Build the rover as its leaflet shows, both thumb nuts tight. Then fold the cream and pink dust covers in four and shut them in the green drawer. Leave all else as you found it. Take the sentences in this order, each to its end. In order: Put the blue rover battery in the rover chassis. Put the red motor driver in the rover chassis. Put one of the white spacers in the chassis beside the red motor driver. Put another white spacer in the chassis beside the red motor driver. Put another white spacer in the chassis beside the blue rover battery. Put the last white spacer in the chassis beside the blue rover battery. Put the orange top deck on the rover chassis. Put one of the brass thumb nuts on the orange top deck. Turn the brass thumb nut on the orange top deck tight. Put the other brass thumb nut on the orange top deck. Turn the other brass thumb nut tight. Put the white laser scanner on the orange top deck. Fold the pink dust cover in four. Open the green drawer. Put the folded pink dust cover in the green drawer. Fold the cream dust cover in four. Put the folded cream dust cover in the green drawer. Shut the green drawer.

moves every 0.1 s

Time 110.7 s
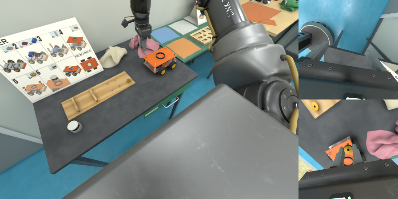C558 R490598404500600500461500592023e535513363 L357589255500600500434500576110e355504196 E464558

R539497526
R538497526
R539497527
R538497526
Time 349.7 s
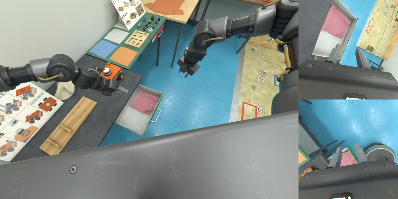C562 R552636372503597523569515429038e597536338 L461632335559579517581443484045e369560296 E490562

R533493499500509494500e507491496 L491488498497496482503
R532493499500509493500 L492488498497496482500
R532492499500509493500 L492487498497496482500
R532492499500509493500 L491487499498496482500
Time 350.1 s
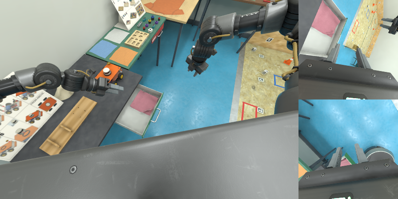C562 R565633371514596522560509420038e601533336 L457627334576563518565424491048e359565284 E490562

R532493499500509494500 L491488498498496482500
R532493499500509494500 L491488498497496482500
R532493499500509493500 L492488498497496483500
R532493499500508493500 L492488499497496483500
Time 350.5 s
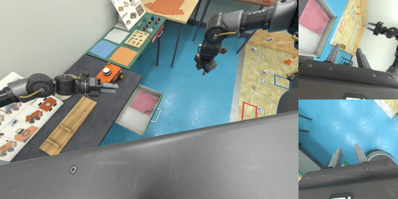C562 R578630371526595520550505413038e604531334 L454622333588543521544410497048e354570274 E490562

R532493499500508493500e503492497 L491488499498496482500
R530493499500509494500e503492497 L491488498498496483500
R528492499500508494500e504495497 L492489498498497484500
R522494499500506496500 L494491498498498488500
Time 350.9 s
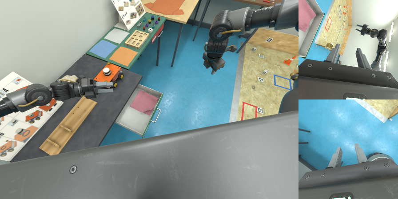C562 R590627371535592516540501408038e606529332 L450617333594522525523403502048e351575266 E490562

R515497500500504497500 L496494499499498492500
R507499501
hold
L500500500500500499500
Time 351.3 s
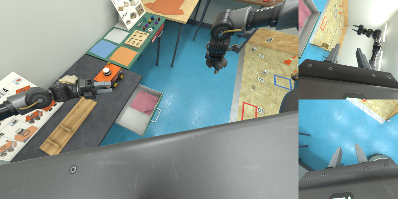C562 R593627371537592515538500407038e607529332 L449616333595518526518402502048e351577263 E490562

hold
hold
B500500501
B501500506
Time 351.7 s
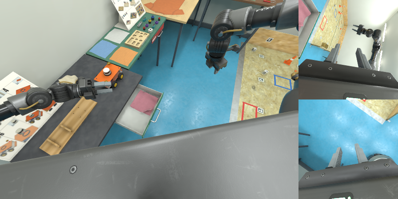C562 R593627371537591515538500407038e607529332 L449616333595517526517402503048e351577263 E490562

B502500514
B502500522
B503500528
B504500534
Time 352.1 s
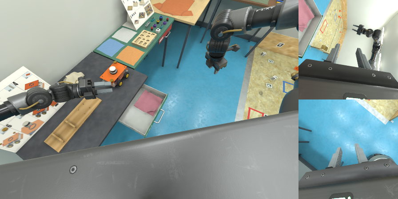C562 R593627371537591515538500407038e608529330 L449616333595517526517402503048e352577265 E490562

R499499500 L499500500 B505500541
L499500500 B506500547
B506500553
R499500500 B507500559
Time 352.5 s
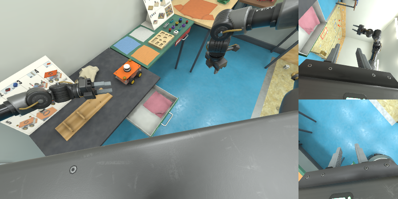C562 R593627371537592515538500407038e609529329 L449616332595517526517402503048e352577266 E490562

R498500500 B508500563
L499500499 B508501567
B508501571
B509501575
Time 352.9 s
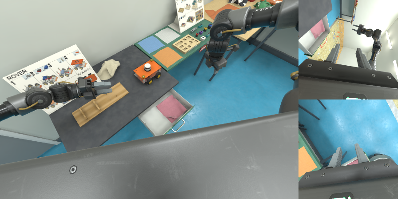C562 R592627371537591515538500407038e606529332 L449616332595517526517402503048e351577263 E490562

B509501578
B509501580
R499499500 B510501582
B510501582
